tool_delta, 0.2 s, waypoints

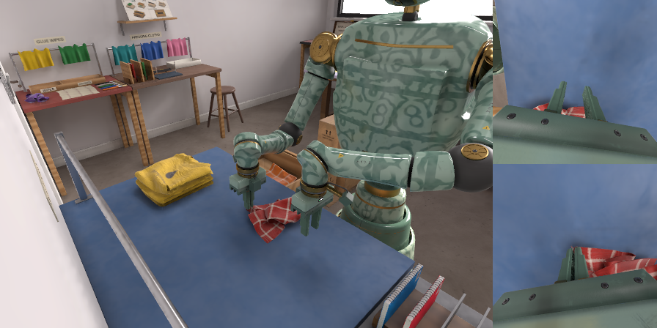R -17 591 763, -2 100 0, 79 1 62, 2. L 148 549 601, -1 100 0, -78 0 -63, 31. Base. Camera 1376, -2 50 87, 100 4 0

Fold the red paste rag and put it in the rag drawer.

R500501499500497500498 L482511506500499499500 B500500500
